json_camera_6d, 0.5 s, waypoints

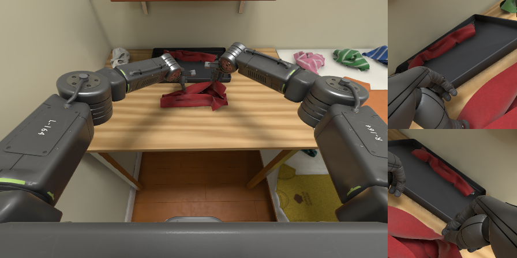R 85 -217 724, -17 54 83, -2 -84 54, 0, tips 12 40 104, 19 43 106, 4 42 107, -10 38 102, -23 40 92. L -43 -204 765, 19 52 83, 1 85 -53, 40, tips 13 -13 104, 18 -65 106, 3 -66 105, -11 -66 102, -23 -68 92. Base. Head 0 57. Camera 1436, 0 -54 -84
{"right": {"position": [0.085, -0.217, 0.724], "rotation": [-0.986, -0.077, -0.150, -0.017, -0.841, 0.540], "gripper": 0.000, "thumb": [0.012, 0.040, 0.104], "index": [0.019, 0.043, 0.106], "middle": [0.004, 0.042, 0.107], "ring": [-0.010, 0.038, 0.102], "little": [-0.023, 0.040, 0.092]}, "left": {"position": [-0.043, -0.204, 0.765], "rotation": [0.981, -0.114, -0.157, 0.013, 0.846, -0.533], "gripper": 0.040, "thumb": [0.013, -0.013, 0.104], "index": [0.018, -0.065, 0.106], "middle": [0.003, -0.066, 0.105], "ring": [-0.011, -0.066, 0.102], "little": [-0.023, -0.068, 0.092]}, "base": [0.000, 0.000, 0.000], "head": [-0.001, 0.999]}

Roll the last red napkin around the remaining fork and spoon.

{"right": {"position": [0.085, -0.217, 0.724], "rotation": [-0.986, -0.078, -0.150, -0.016, -0.841, 0.541], "gripper": 0.000, "thumb": [0.016, 0.066, 0.088], "index": [0.016, 0.026, 0.098], "middle": [0.004, 0.031, 0.100], "ring": [-0.010, 0.038, 0.102], "little": [-0.023, 0.040, 0.091]}, "left": {"position": [-0.040, -0.193, 0.780], "rotation": [0.985, -0.103, -0.141, 0.012, 0.845, -0.534], "gripper": 0.037, "thumb": [0.013, -0.014, 0.104], "index": [0.018, -0.064, 0.106], "middle": [0.003, -0.065, 0.105], "ring": [-0.011, -0.065, 0.102], "little": [-0.023, -0.067, 0.092]}, "base": [0.000, 0.000, 0.000], "head": [-0.001, 0.998]}
